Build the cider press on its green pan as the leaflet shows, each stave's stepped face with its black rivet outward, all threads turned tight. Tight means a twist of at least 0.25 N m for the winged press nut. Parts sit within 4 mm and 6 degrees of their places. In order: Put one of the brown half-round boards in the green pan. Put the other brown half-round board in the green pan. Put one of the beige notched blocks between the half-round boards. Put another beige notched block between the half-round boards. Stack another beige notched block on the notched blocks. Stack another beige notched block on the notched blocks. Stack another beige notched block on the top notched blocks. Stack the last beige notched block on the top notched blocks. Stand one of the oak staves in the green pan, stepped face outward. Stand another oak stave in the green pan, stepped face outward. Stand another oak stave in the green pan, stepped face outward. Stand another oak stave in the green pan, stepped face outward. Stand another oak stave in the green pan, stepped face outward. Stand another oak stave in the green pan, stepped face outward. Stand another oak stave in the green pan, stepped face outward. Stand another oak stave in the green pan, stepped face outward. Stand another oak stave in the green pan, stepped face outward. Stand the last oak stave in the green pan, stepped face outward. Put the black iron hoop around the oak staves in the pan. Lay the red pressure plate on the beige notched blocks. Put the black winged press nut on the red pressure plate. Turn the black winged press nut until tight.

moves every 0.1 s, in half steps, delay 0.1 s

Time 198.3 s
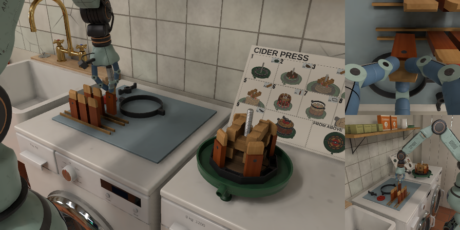C528 R447595480506599509454495589010t500487647i510506645m487507647e429482408

R575488413
R580486410
R581486406
R580488408
R581488406
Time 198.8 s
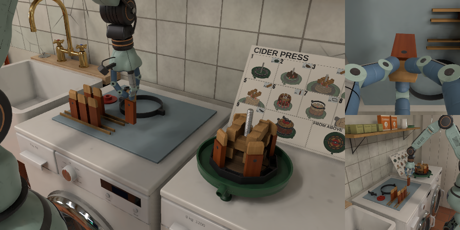C528 R468591456506599509454494589010t500487647i510506645m487507647e435474393

R582486407
R580486408
R581488406
R580488408
R580488408
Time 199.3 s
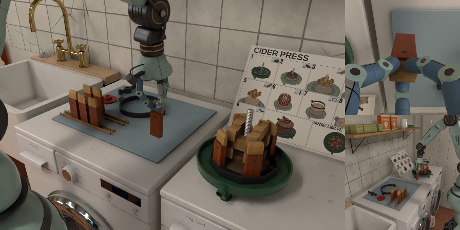C528 R490588430506599509454494589010t500487647i510506645m487507647e440469380

R583488405
R580488408
R580488410
R582488411
R579488412
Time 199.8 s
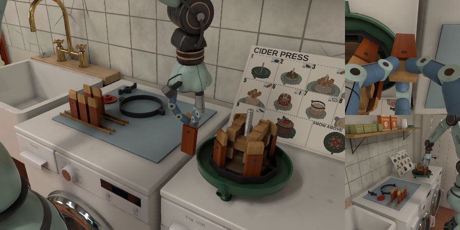C528 R512585404506599509454495589010t500487647i510506645m487507647e446469371

R579490416
R574498440
R566506469
R551514500
R532516521
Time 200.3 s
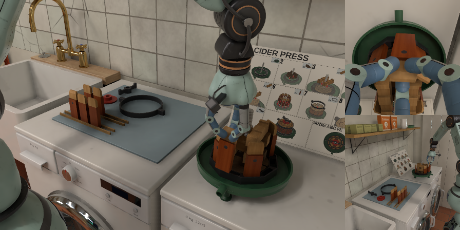C528 R530583388506599509454495589010t500487647i510506645m487507647e457473367

R516510520500502498500
hold
R500500500
hold
hold
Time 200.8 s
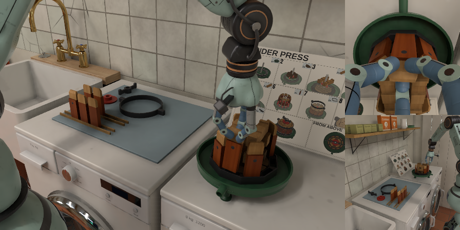C528 R535586391507599509455495589010t500487647i510506645m487507647e461476368

R500502502500498498500
R502504502498498498500
R502504502499498496500
R501504504
R501502504501498496500
R501502504499498496500
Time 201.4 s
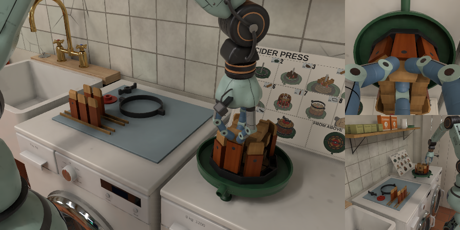C528 R535587391509599508453497588010t500487647i510506645m487507647e461475369

R502504502
R500510500
R500512500
R500510500
R500510500
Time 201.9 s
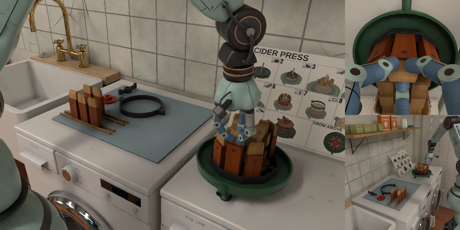C528 R535589392511599508452498588010t500487647i510506645m487507647e461476369

R500510500
R500510500
R500510500
R500512500
R500512500
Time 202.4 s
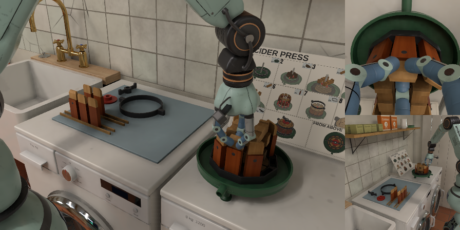C528 R536591392511599508452498588010t500487647i510506645m487507647e463477370

R500510500
R500510500
hold
hold
R500500500
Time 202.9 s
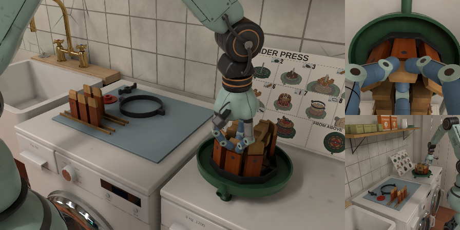C528 R536594392511599508452498588010t500487647i509506645m487507647e464478370

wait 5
Rt500499500i501500501m505498498
Rt500499500i499500500m501500500
Rt500498500i502501500m498501500
Rt500496500i503503500m496502500
Rt500495500i504503500m496502500
Rm497502500
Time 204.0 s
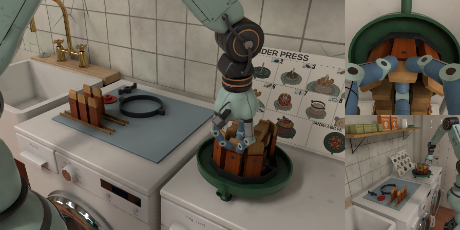C528 R536594392511599508452498588016t500484647i512507645m484509648e464478370

Rm499501499
Rm501500499
Rt500500499i501501501
R498498498i502501501
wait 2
R500490500
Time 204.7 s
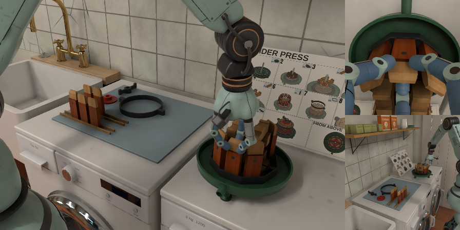C528 R535593392511599508452498588022t500481646i515509646m483510647e463477370

R500474500
R493462507500498500500
R480460518500494500500
R459470539498488502500
R437488560496484501500
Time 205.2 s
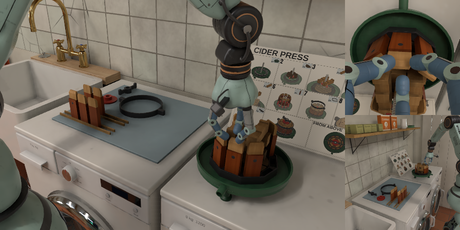C528 R533586394511599508451498587022t500481646i516509646m483510647e459474369

R423498574494480501500
R416500579493478503500
R414502580495478505500
R411504584495478505500
R413502584495478503500
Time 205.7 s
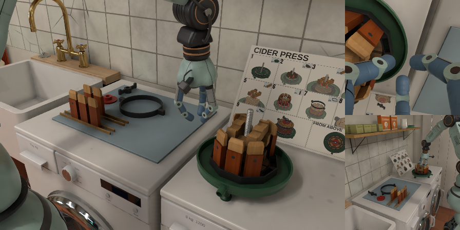C528 R513585413508600504435502576022t500481646i516509646m483510647e448471375

R414500582497476504500
R412502582497476505500
R411502584497478505500
R416502583497478504500
R414502582497476505500
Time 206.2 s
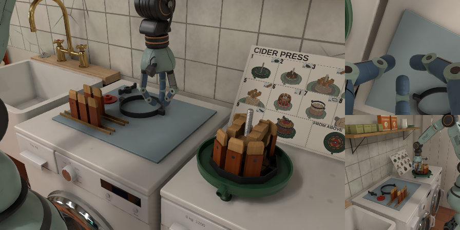C528 R491585434505600501422503562022t500481646i516509646m483510647e441471383

R414504580497478505500
R413504584497478505500
R414502582497478505500
R414502582497478505500
R413502584497476505500
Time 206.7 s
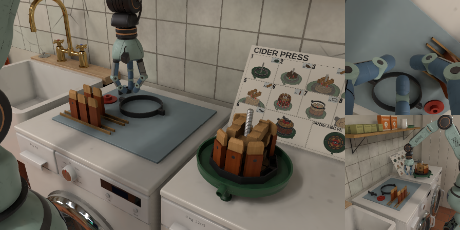C528 R465586459501600498409502542022t500481646i516509646m483510647e435475395

R414504582497476505500
R414504582499478506500
R414502582499478506500
R414502582499478506500
R419504577499478506500
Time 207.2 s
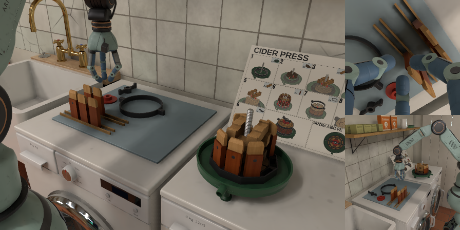C528 R440586482498600494402499521022t500481646i516509646m483510647e428484411

R427510569499480506500
R439520559499484504500
R461530539499490504500
R480536518
R495530505
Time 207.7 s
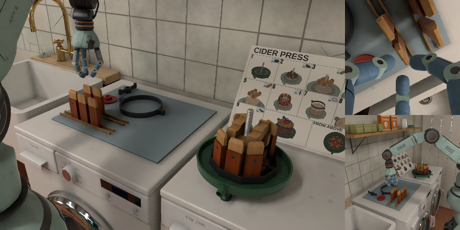C528 R423590499495599491400496505022t500481646i516509646m483510647e421498424

R500514502502500500500
R500502500
hold
hold
R502518500t500496500i504502500m497502500
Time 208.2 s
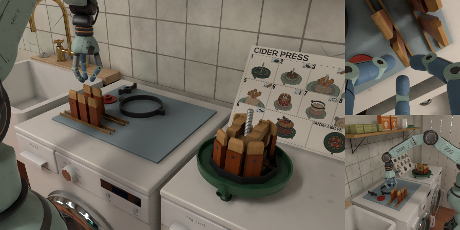C528 R422594500495600492400495504022t500481646i516509646m483510647e421499426

R502536500502500500500
R500542500t500496500
R500532500
R500518500
hold
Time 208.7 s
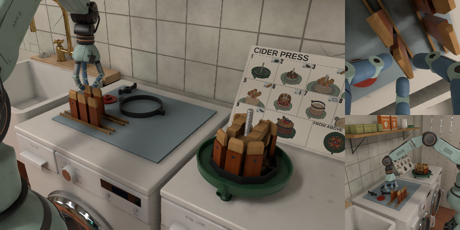C528 R422602500495600492400495504030t500477646i520511646m481512647e421502427

hold
hold
Rt500507501i495497501m505497501
hold
Rt500508500i495497500m505497500
Rt500505499i493496498m505497499
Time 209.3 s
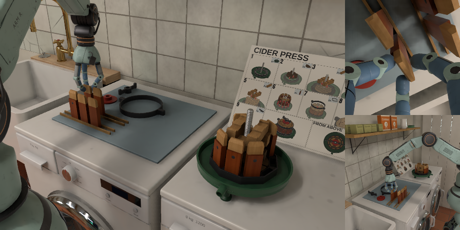C528 R422603500495600493400495504023t500482647i517510647m483510648e421502428

Ri493496498
Ri493496498
Rt500502500i493496498m504498499
Rt500503500i492495497m506498498
Rm507497498
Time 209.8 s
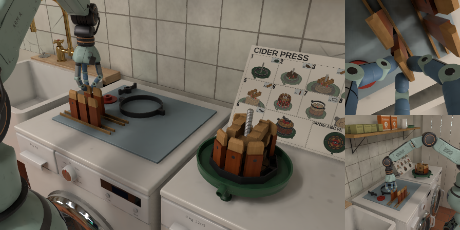C528 R422603500495600493400495504013t500485647i512507647m486507647e421502428

Rt500504499m508498497
Rt500505498m509499497
Rt500505497m508501497
R500498500
R500486500
R500470500
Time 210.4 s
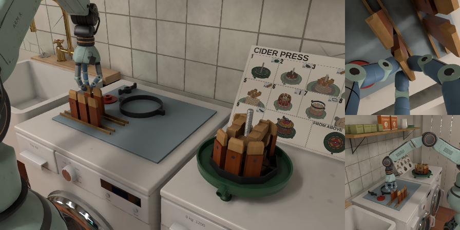C528 R422603500495600493400495504010t500488646i513507648m490505646e421502428

R500452500
R500434500
R500416502
R498398502
R498384502
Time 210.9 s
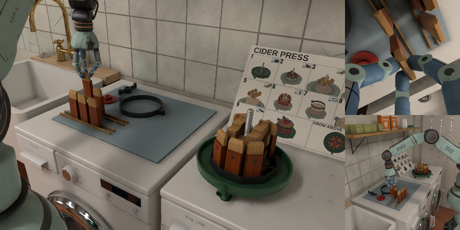C528 R422588500495600493400495504010t500488646i513507648m490506646e421497424

R502378498
R512380492498504500500
R526386481500510500500
R551406461500520500500
R575430442500530498500
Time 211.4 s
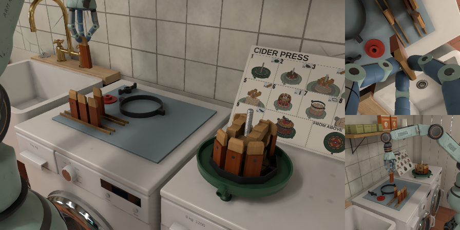C528 R423558499495600493400495507010t500488646i513507648m490506646e421488416

R592458431500536498500
R597482426498538498500
R599496424498538498500
R599498424500538498500
R602498423500540498500
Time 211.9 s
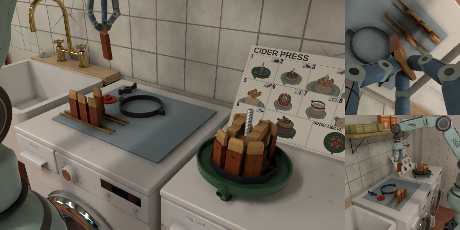C528 R448545479494600496408496540010t500488646i513507648m490506646e429476399

R602498423498540498500
R600500423498538498500
R599500424500538498500
R602498423500540498500
R599498424500538498500
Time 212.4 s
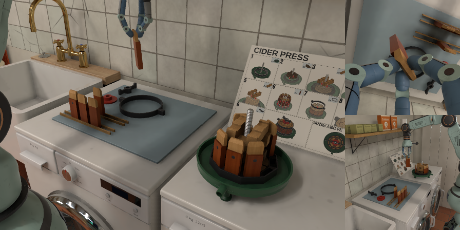C528 R476545458494600499429496571010t500488646i513507648m490506646e436471386

R599500424498538498500
R602500423498540500500
R602498423500540500500
R602498423500540500500
R600500423500538500500
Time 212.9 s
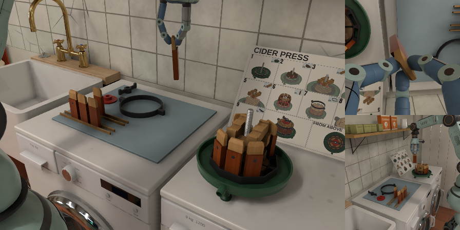C528 R503544437493600502460496592010t500488646i513507648m490506646e443470379

R599500426500538498500
R601500425500540500500
R599500424500538500500
R599502424498538500500
R597504424500538502500
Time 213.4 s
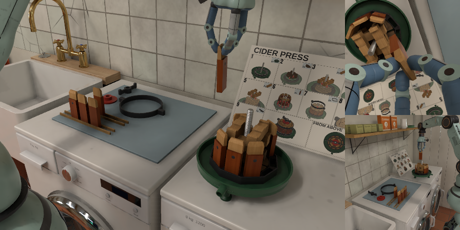C528 R531544415494600505497495600010t500488646i513507648m490506646e457475375

R599516426500538502500
R592534429500536500500
R575566442500530500500
R553592460500520500500
R529608477500512500500
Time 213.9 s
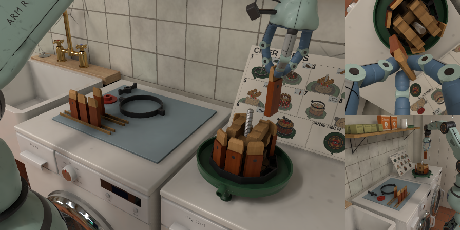C528 R556552396494600508530495595010t500488646i513507648m490506646e476487370

R512610490
R502596498
R498580502498500498500
R498560502
R500546500
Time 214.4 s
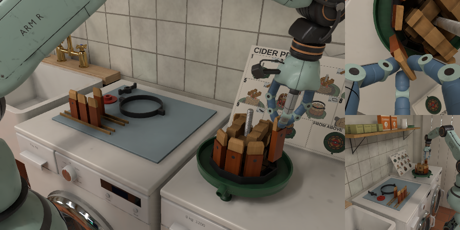C528 R560579393494600508536495593010t500488646i513507648m490506646e483494370

R500524500
hold
hold
hold
hold
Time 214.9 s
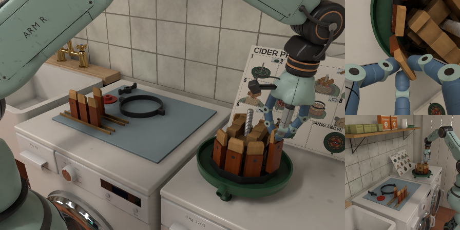C528 R560585393494600507535495593010t500488646i513507648m490506646e484495371

R500500500502500502500
R500502500504500503500
R500502500505502503500
R498502500507502506500
R498502502507502506500
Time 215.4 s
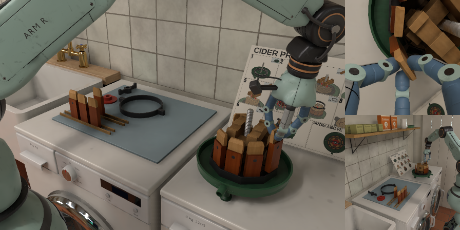C528 R560586393492599511536493593010t500488646i513507648m490506646e485496370

R500502500505502505500
R500504500505500503500
R500508500
R500510500
R500510500
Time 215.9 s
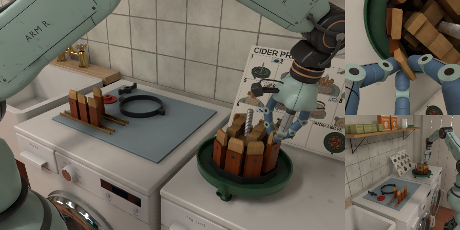C528 R560587393489598515537490592010t500488646i513507648m490506646e486497369

R500510500
R500510500
R500510500
R500510500
R498512500
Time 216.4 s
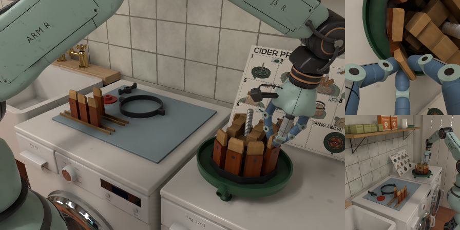C528 R560590393489598515537490592010t500488646i513507648m490506646e487498369

R498512500
R500512500
R502510500
R500508500
R500504500
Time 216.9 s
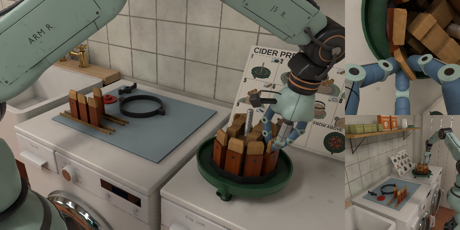C528 R560593393489598515537490592010t500488646i513507648m490506646e488500369

hold
R500502500
hold
Rt500499501i495497498m499501501
Rt500499500i499499500m499500500
Rt500498500i501501500m499501500
Rt500497500i503502500m497502500
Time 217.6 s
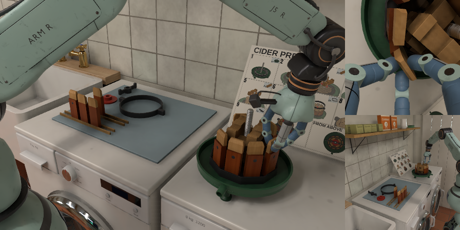C528 R560593393489598515537490592011t500487646i514508648m489505646e488500369

Rt500495500i504502499m496503500
hold
Rt500498500m497502500
Rt500499500i501501500
hold
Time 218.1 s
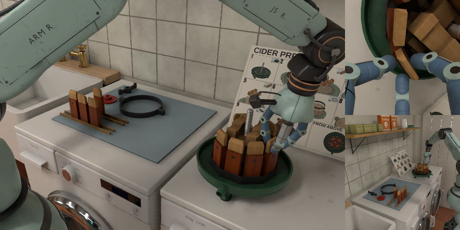C528 R560593393489598515537490592020t500483646i518510647m485508646e488500369

hold
hold
R500498498
R500492498
R500476500i500500499
R500458500i499499499
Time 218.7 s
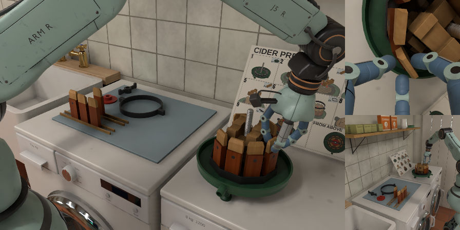C528 R560592393489598515537490592021t500482646i518510648m484509646e487499369

R498438502
R491424506t500499500
R474414517500496500500i499500500
R451418531498492498500
R423442547499488496500
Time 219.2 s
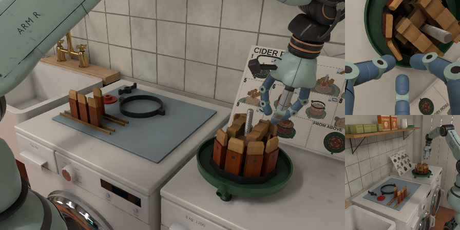C528 R556573396490598515535490593021t500482646i517509647m484509646e481492369

R404470558501484496500
R397496563501482496500
R397510563501484496500
R397514563501484496500
R395514564501482496500
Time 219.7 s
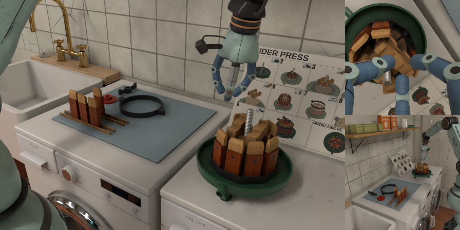C528 R529569412493599514521488597021t500481646i516510647m484509646e461477373

R395514564499482496500
R397514563499484494500
R397516563501484494500
R395516562501482496500
R395516564500482498500
